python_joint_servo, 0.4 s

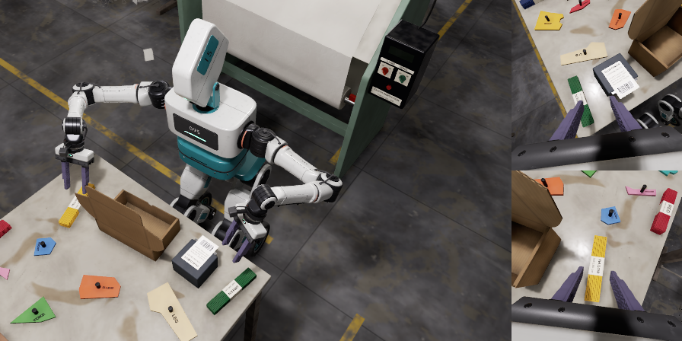R joints 80 63 -61 109 -99 90 28, 516 -299 84, 38 10 -92, 26 -97 0, 63. L joints 100 79 -72 108 -80 90 3, 459 364 154, 37 -21 -90, -48 -88 0, 63. Torso joints 210. Base. Camera 1090 759 1513, -56 -29 -78, -51 86 5
right.servo_j([1.397, 1.099, -1.066, 1.898, -1.729, 1.574, 0.488])
right.gripper.move(0.063)
left.servo_j([1.749, 1.386, -1.258, 1.888, -1.392, 1.578, 0.049])
left.gripper.move(0.063)
torso.move(0.210)
base.move(0.000, 0.000, 0.000)

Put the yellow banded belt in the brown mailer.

right.servo_j([1.382, 1.091, -1.075, 1.892, -1.746, 1.557, 0.487])
left.servo_j([1.749, 1.384, -1.258, 1.887, -1.392, 1.578, 0.048])
